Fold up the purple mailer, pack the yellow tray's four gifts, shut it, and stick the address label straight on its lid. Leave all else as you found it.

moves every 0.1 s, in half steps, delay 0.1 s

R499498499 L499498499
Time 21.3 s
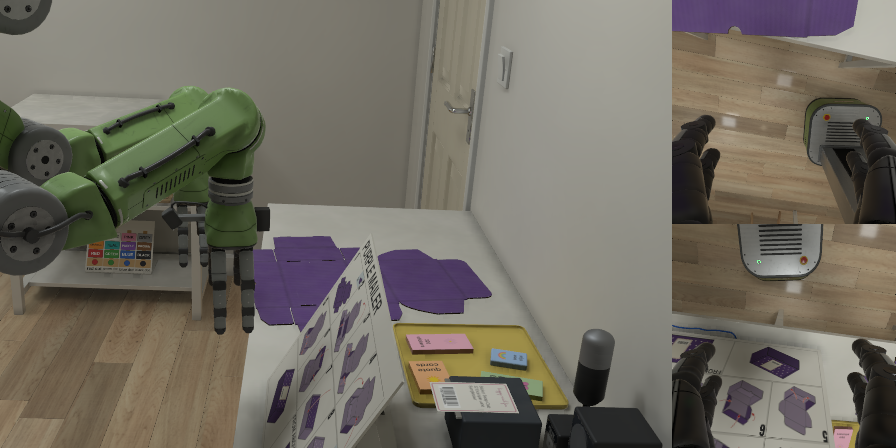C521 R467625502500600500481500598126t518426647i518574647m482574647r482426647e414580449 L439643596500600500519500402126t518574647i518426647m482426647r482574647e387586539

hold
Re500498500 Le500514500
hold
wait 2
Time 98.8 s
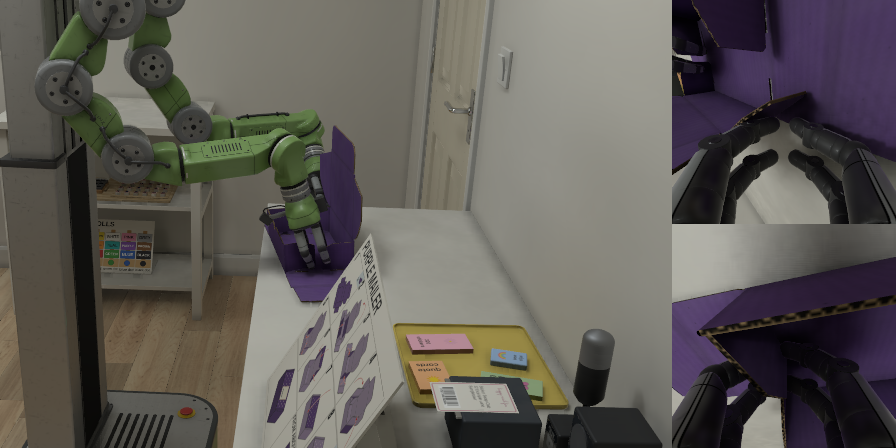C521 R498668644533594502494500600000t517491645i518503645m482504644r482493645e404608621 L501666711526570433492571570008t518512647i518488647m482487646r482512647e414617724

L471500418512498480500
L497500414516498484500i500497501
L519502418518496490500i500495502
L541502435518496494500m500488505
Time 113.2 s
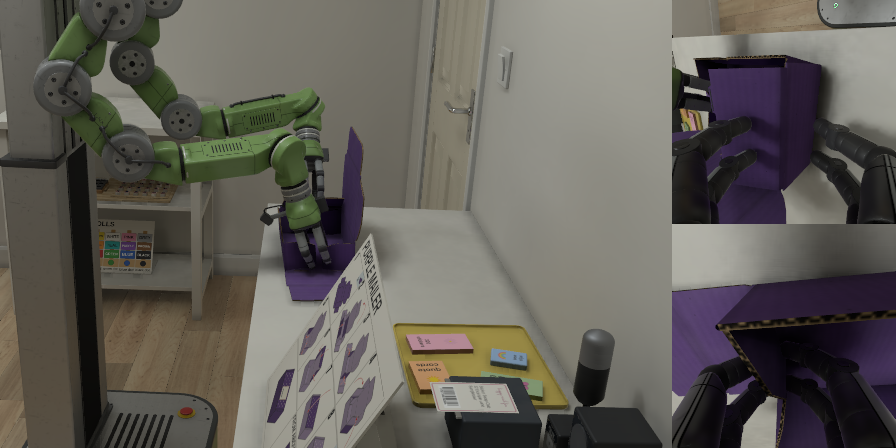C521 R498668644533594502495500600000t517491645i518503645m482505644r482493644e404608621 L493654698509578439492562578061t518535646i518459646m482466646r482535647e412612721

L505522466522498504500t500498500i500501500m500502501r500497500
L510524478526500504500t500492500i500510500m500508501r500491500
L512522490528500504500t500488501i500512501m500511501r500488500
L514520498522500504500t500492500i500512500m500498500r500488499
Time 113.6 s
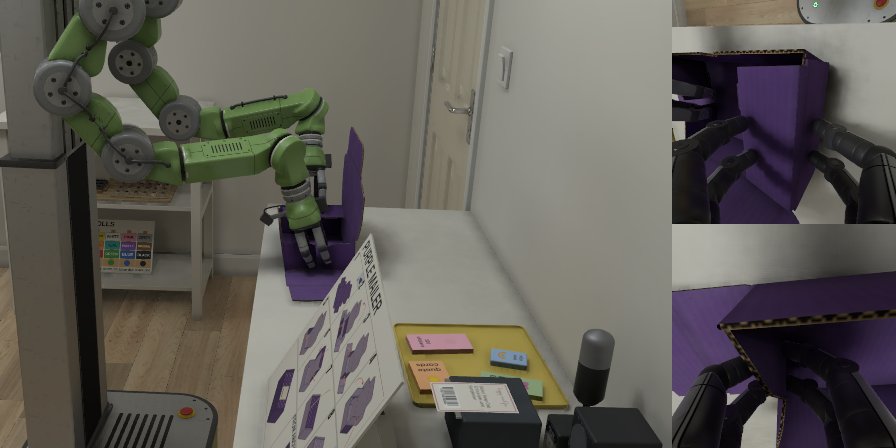C521 R498668644533594502495500600000t517491645i518503645m482505644r482493644e404608621 L494658693508588454490547588054t518532646i518461646m482468647r482531647e413612719

L516516502t500503500i500512500r500502500
L516516502504500500500
L516516506504500500500t500491498i500508498m500513498r500490497
L516516510i500507498
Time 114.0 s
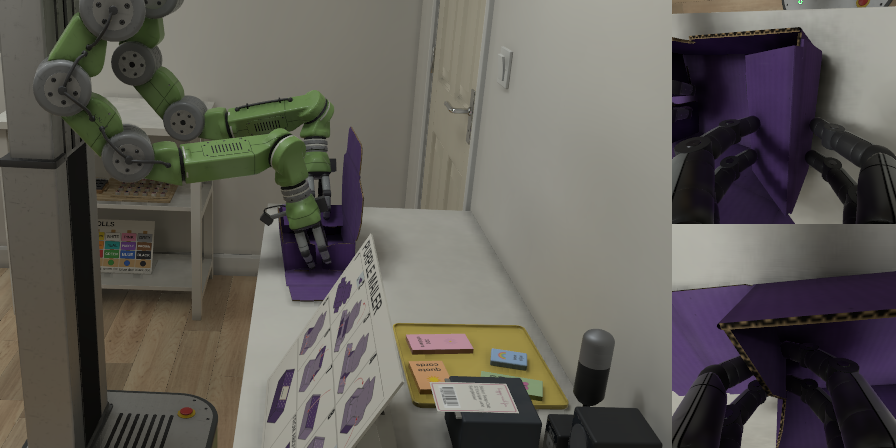C521 R498668644533594502495500600000t517491645i518503645m482505644r482493644e404608621 L497661693507592461490540591046t518532647i518470647m482466646r482530647e416612718

L516514512502498500500
L518514510502498500500t500496499i500506499m500506499r500494499
L518514508m500505499
L518514508t500498500i500505499m500506499r500497500
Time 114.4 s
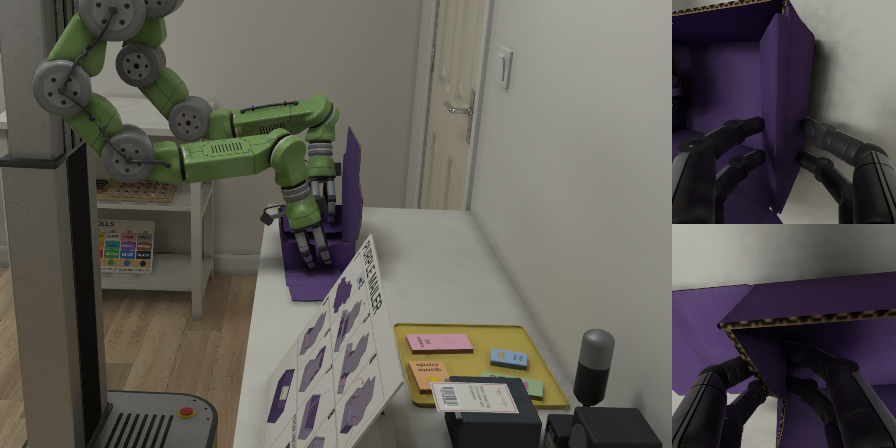C521 R498668644533594502495500600000t517491645i518503645m482505644r482493644e404608621 L500664695507592462489538592031t518522645i518475645m482475646r482520645e419612719

L516514510t500494499i500507499m500510498r500493499
L510510508t500493498i500508498m500511497r500491498
L504504504t500493498i500509498m500512497r500490498
Lt500494499i500510498m500513497r500491498
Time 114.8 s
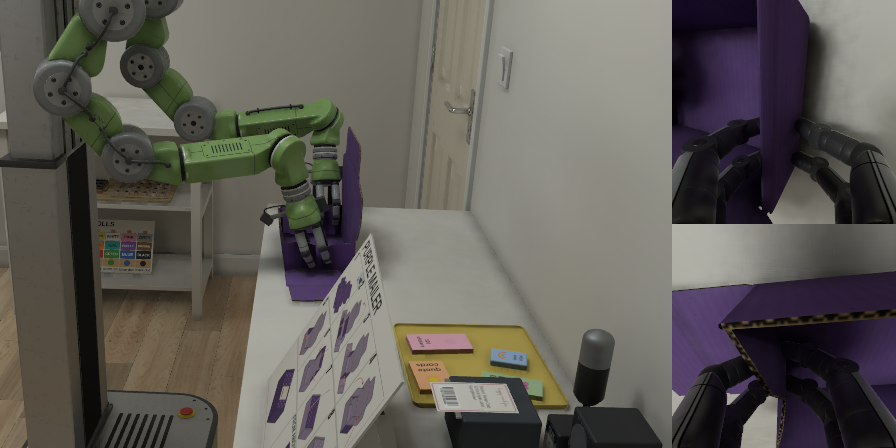C521 R498668644533594502495500600000t518491645i518503645m482505644r482493644e404608621 L502666697506592462489538592022t518516644i518478645m482478645r482515644e422612719

Lt500494499i500511497m500514496r500490497
Lt500494498i500512496m500514495r500489496
Lt500493498i500512496m500515495r500488496
Lt500492497i500513495m500516494r500487495
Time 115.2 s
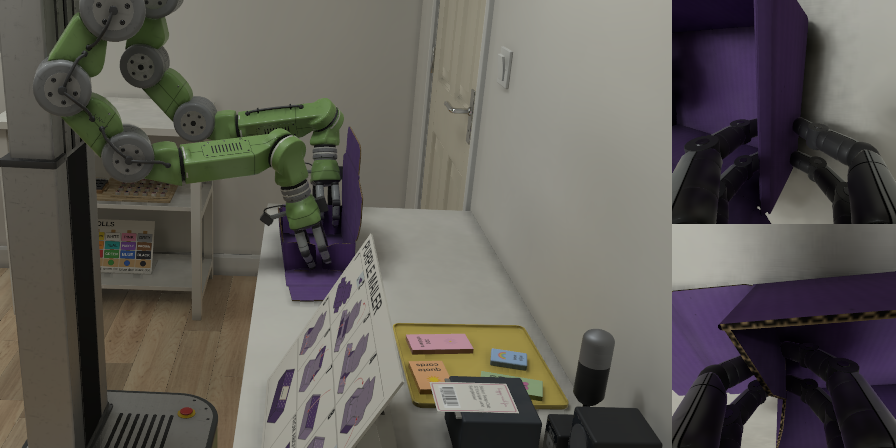C521 R498668644533594502495500600000t518491645i518503645m482505644r482493644e404608621 L502666697507592463489538592018t518515644i518481645m482480645r482513644e421612719

Li500514495m500517494r500487494
L502500500t500491496i500515494m500518493r500486493
L502500502i500516494m500519493r500485493
L502500504i500515494m500518493
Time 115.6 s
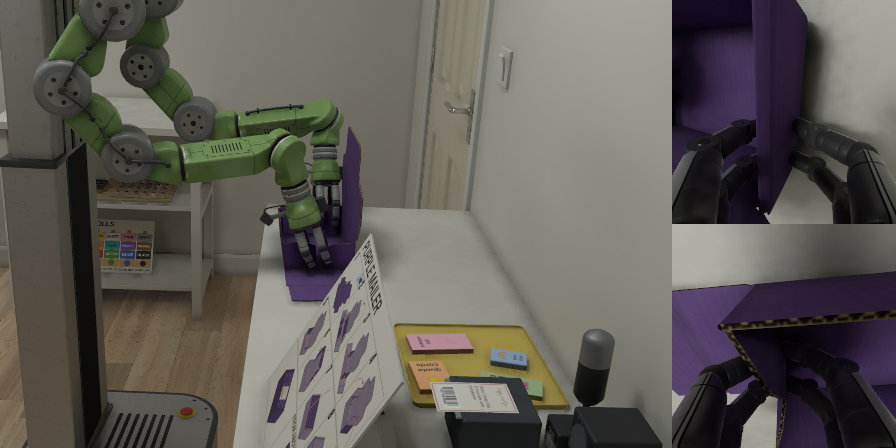C521 R498668644533594502495500600000t518491645i518503645m482505644r482493644e404608621 L502666697507593463489538592016t518513644i518482645m482481645r482512644e421612719

L502500504t500494497i500512495m500515494r500488495
L502500506t500495498i500510496m500513495r500490496
L500502506t500497499i500509497m500512496r500492497
L500502506i500508497m500511496r500493498
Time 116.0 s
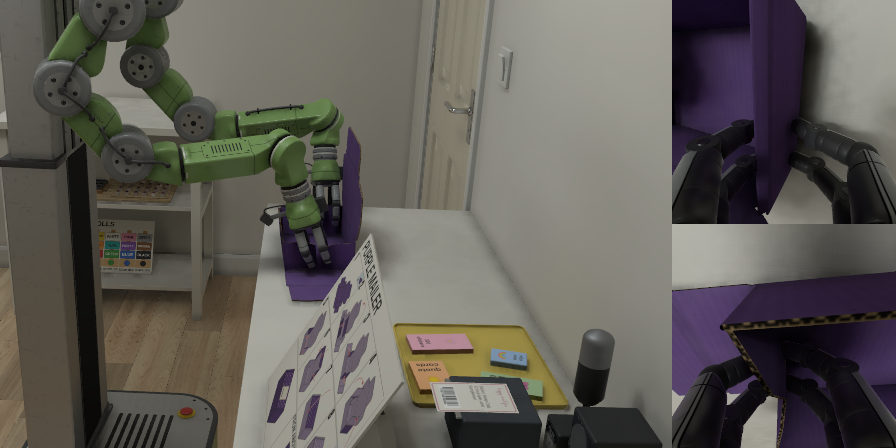C521 R498668644534594502495500600000t518491645i518503645m482505644r482493644e404608621 L502666697507592462489538592016t518513644i518481645m482481645r482512643e421612719

Lt500498499i500508497m500510496r500495498
Li500508497
Lt500499500
Lt500497499i500511496m500515495r500493497
L500500506492500500500t500486494i500525488m500529486r500479489
L500498508484500498500t500483492i500530485m500533483r500474486
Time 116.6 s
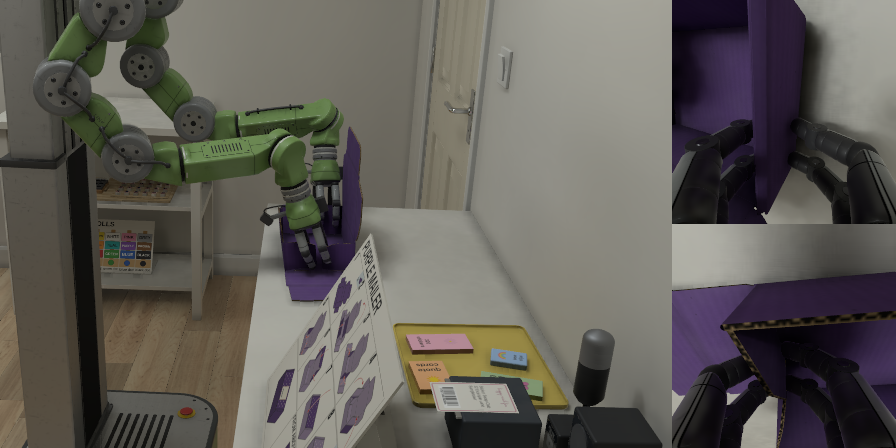C521 R498668644534594502495500600000t518491645i518503645m482505644r482493644e404608621 L502666697507592462489539592016t518513644i518481645m482481645r482511643e421612719

L500496508478500496500t500483491i500530484m500533482r500474485
L500494506478500496500i500529484m500532482r500474485
L502494504476500496500t500487493i500528484m500531481
L502494504476502496500i500529483m500533480r500475486
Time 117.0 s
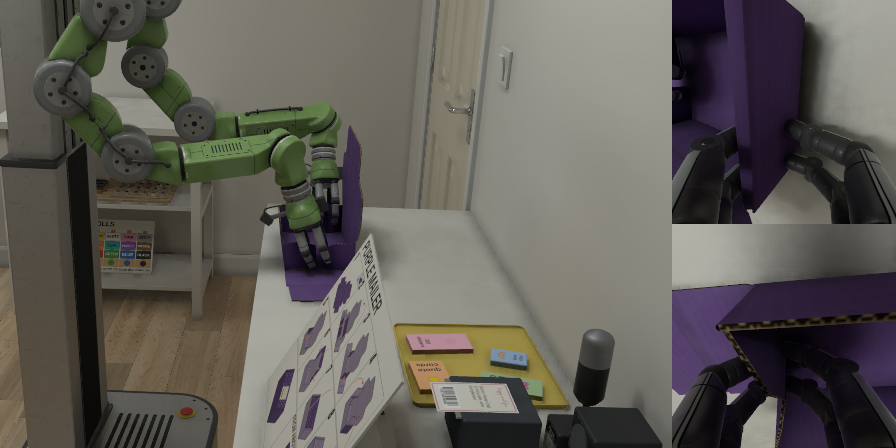C521 R499668644534594502495500600000t518491645i518503645m482504644r482493644e404608621 L502666698508586450490551585006t518507641i518485644m482485645r482508641e421613721

Li500531481m500534478r500474485
Lt500487493i500532480m500536477r500473485
L500492500502500500500i500533478m500537475r500472484
L500492498510500502500t500486492i500534477r500471483
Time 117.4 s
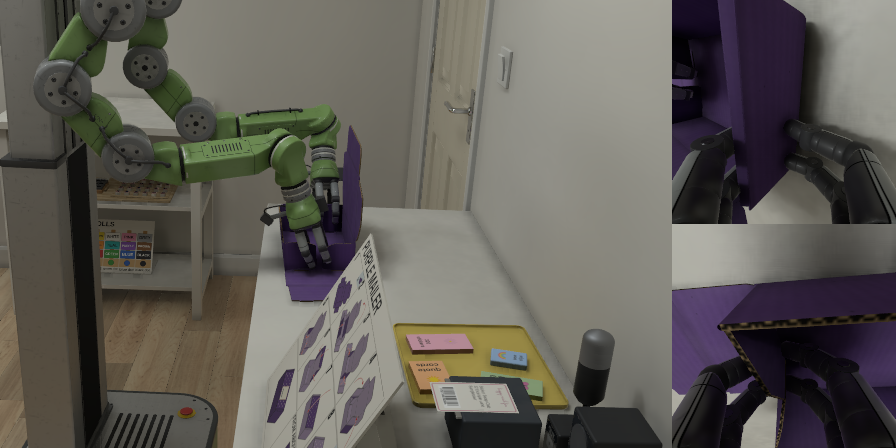C521 R499668644534594502495500600000t518491645i518503645m482504644r482493644e404608621 L502666698509583445491556582006t518507641i518485644m482485645r482508641e421613722

L500494498514500502500t500485492i500535477m500538474r500470483
L500498498516500502500t500484491i500535476m500538473r500470482
L500500498516500502500m500538472r500469480
L502500498516500504500
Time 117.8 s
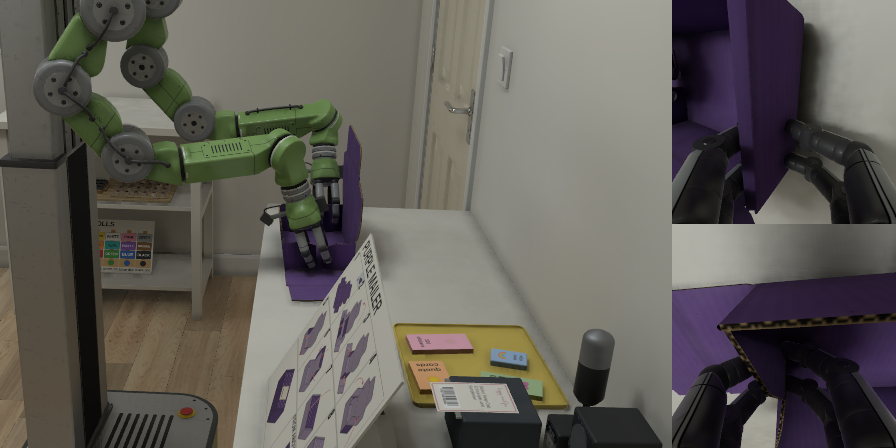C521 R499668644534594502495500600000t518491645i518503645m482504644r482493644e404608621 L502666698508590457490544589004t518507642i518487644m482487644r482508642e421612720

L502498498510500502500
Lt500483490m500536474
L500498500
hold
Lt500484491i500530480m500534477r500471482
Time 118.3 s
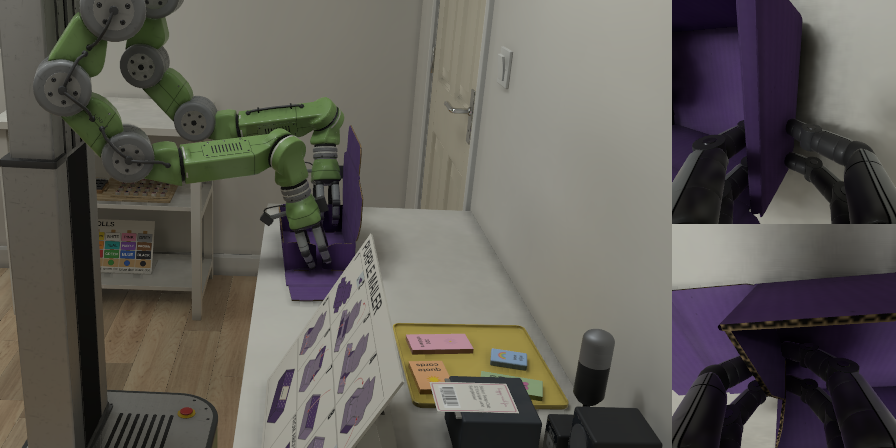C521 R499668644534594502495500600000t518491645i518503645m482504644r482493644e404608621 L502666698507593463490537592004t518508642i518488643m482487643r482508642e422612719

Lt500490495i500523487m500527484r500478489
Lt500496499i500515492m500519490r500486495
Lt500499500i500510495m500514493r500491497
Lt500500501i500507496m500511494r500494498
Lt500501501i500504498m500508496r500496499
Lt500502501i500503498m500507496r500498500
Rt501525485i500465474m500465475r500535476 Lt500503501i500501499m500505497r500499500
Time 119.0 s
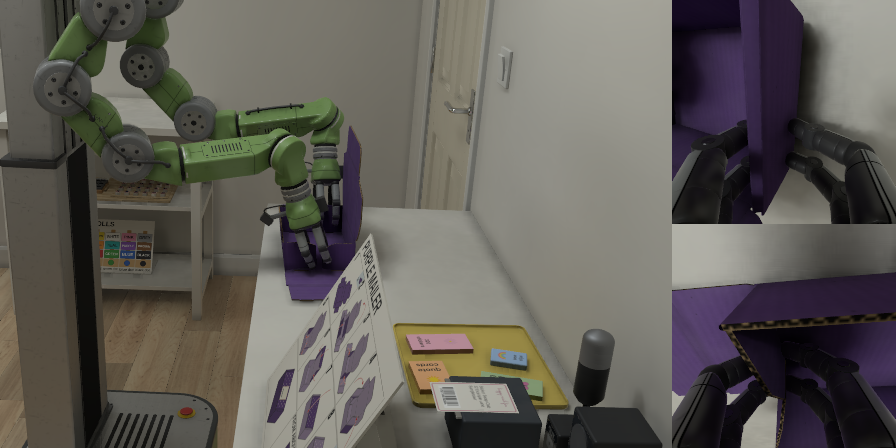C521 R499668644534594502495500600000t518491645i518503645m482504644r482493644e404608621 L502666698507592463489538592008t518510644i518487643m482487644r482509643e422612719

R494518498t500510495i500485492m500485493r500515493 Li500501499m500505497r500499500
R494514498500500504500t500499500i500500501m500500501r500501500 Li500500499m500504497r500500501
R496508500500502502500t500499500i500501500m500501500r500500501 Lt500499499m500503499r500498499
R498504500500502500500t500499500i500501500m500501500r500499500 Li500499500
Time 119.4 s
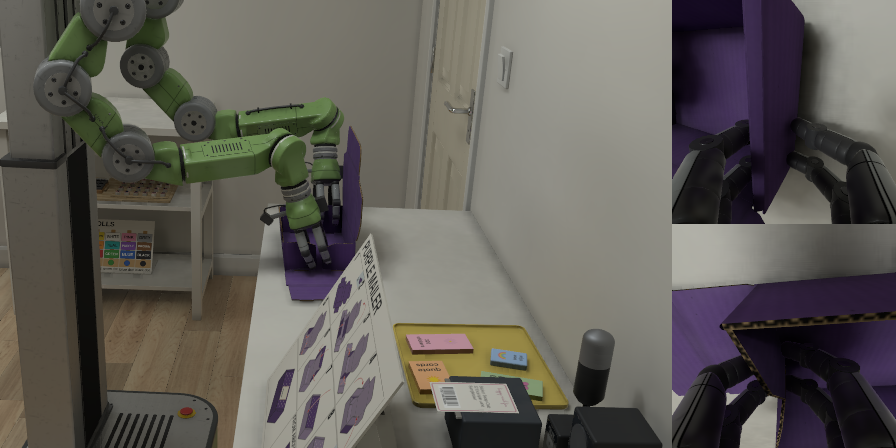C521 R498668644533594502495500600000t517490645i518504645m482505645r482491645e404608621 L502666698507592462489538592012t518513645i518485643m482485644r482511644e421612719

R500496502t500499499i500502499m500501499r500499499 Lm500503499
R500488502500502498500t501495500i500506500m500505500r500496500 Lt500496500i500504500m500507499r500494499
R498462502t501489500i500516500m500514500r500489500
R498436500t501490501i500514501m500513501r500489501 Lm500507498
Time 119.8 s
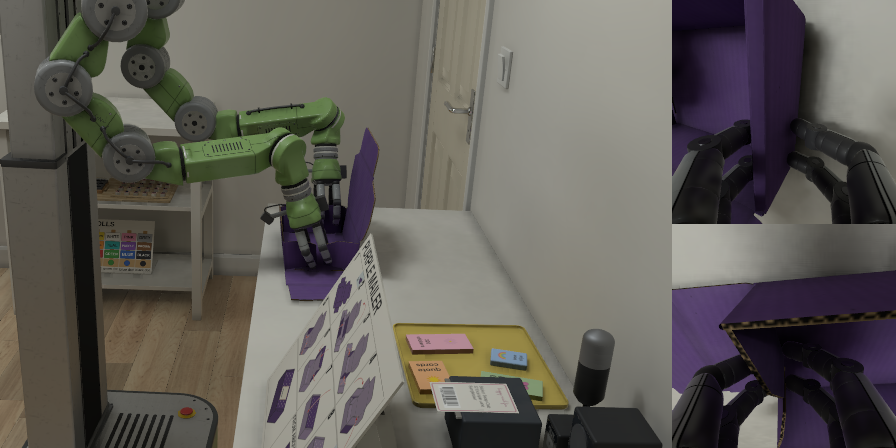C521 R499667644534594501497500600004t517487645i518507645m482508645r482489645e403608621 L503666698507592462489538592012t518512644i518485644m482485644r482511644e421612719

R498430496502498508500m500509501r500493501
R498440494504496516500 Lm500507497
R500452490506496524500i500500501m500500501
R500462488508494528500t500508498i500489497m500489497r500511497
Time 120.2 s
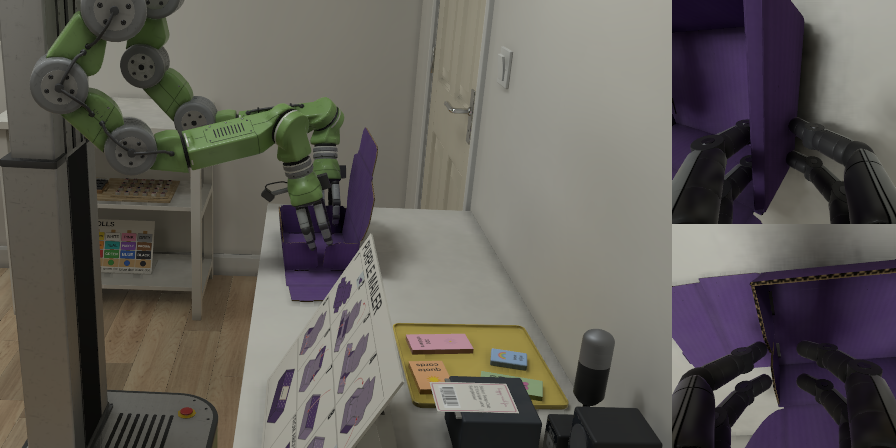C521 R498654644530595503496498600027t518477646i518520646m482520646r482479646e406604621 L502666698507592462489538592010t518511645i518486644m482486645r482510644e421612719

R500464486508494532500t500501500i500500501m500500501r500500501
R498464490508494532500t500503500i500495499m500495499r500505499
R492470516518494524500t500512496i500482493m500482493r500518493
R485480548530496514500t500502501i500497501m500497501r500503501
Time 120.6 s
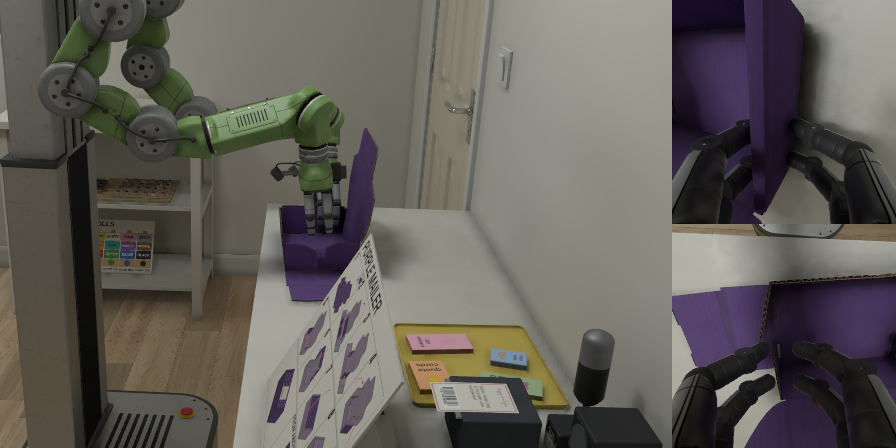C521 R498647642509599510493490599020t518480646i518517646m482517646r482483646e417597623 L503666698507592462489538592010t518511645i518486644m482486645r482510644e421612719

R479486564534498509500t500501501i500500502m500500502r500500502
R477488568536498507500t500499503i500503504m500502504r500498504
R479490570538498507500t500503501i500498501m500498501r500502501
R481492568538500507500t500504500i500496500m500496500r500504500
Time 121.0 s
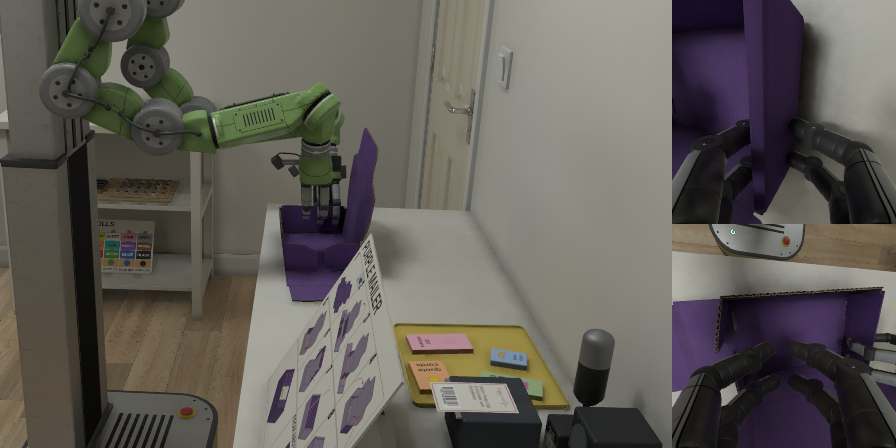C521 R494643655501595533492468594010t518485646i518511646m482511646r482489646e418594623 L503666698507592462490538592010t518511645i518486644m482486645r482510644e421612719

R483496568536500505500t500505500i500495500m500495500r500505500
R481500568538498505500t500505500i500496500m500495500r500505500
R479504566538498505500t500504500
R479508564538500503500t500505500i500498500
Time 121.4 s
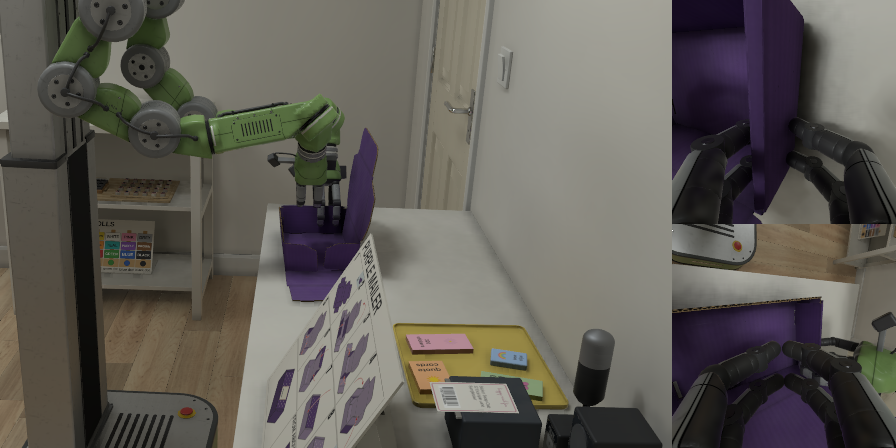C521 R490642670496583556493444582000t518491647i518506647m482507647r482493647e417596622 L503666698507592462489538592010t518511645i518486644m482486645r482510644e421612719

R479510564538500501500t500508497i500488495m500487494r500513494
R479512566538500501500t500520488i500470481m500469480r500531480
R483520572530500502500t500517490i500473484m500473484r500527484
R487526574520500502500t500509495i500485492m500484492r500517492
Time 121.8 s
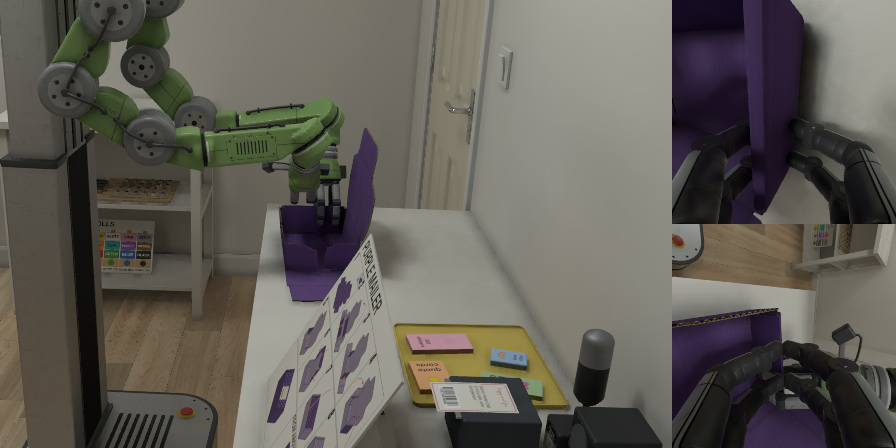C521 R486643685494565576495424564000t518494646i518504646m482505647r482495647e414600622 L503666698507592462489538592010t518511645i518486644m482486645r482510644e421612719

R491532554t500501499i500495498m500495498r500506498
R494536526504502500500t500501499i500496498m500496498r500505498
R496536506i500497498r500505497
R498530498m500495497
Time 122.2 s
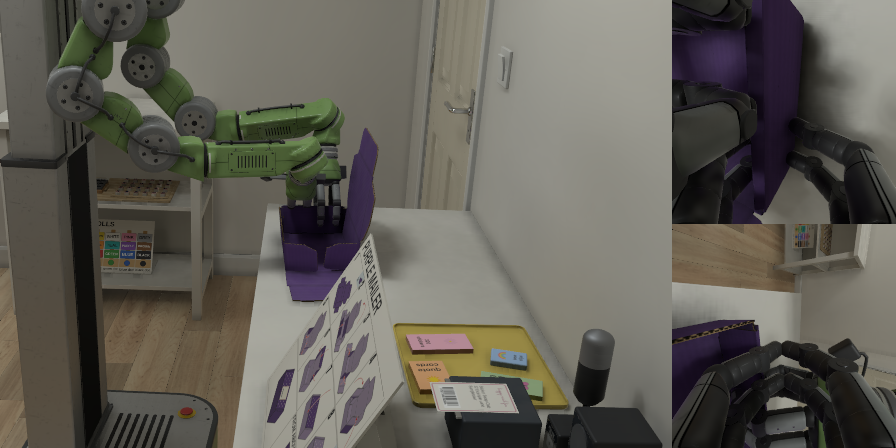C521 R485650696494557582496418557000t518492646i518504646m482506647r482494647e415603624 L503666698507592462489538592010t518511645i518486644m482486645r482510644e421612719

R498530496t500502499r500504498 Lr500495498
R498538496t500511494i500480489m500478487r500517490 Lm500506498
R498544496498500500500t500520487i500462474m500460472r500530478 Li500502499m500505498
R496548496t500524483i500452461m500450459r500535470
